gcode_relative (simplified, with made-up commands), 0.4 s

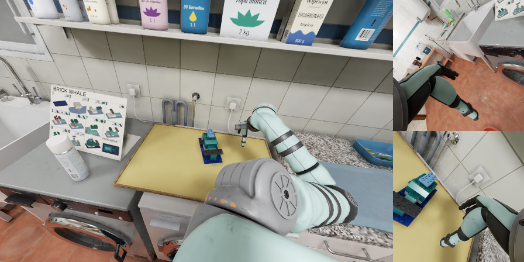R 62 -643 1009, -1 0 -100, 37 -93 0, 52, tips 13 -5 104, 13 84 105, 5 37 62. L 540 148 1095, 0 0 -100, -100 0 0, 81, tips 13 10 103, 18 -89 104, 3 -90 105. Base. Head -66 36. Camera 68 -81 1431, 28 -74 -61, -91 -41 7

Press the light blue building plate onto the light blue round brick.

M2
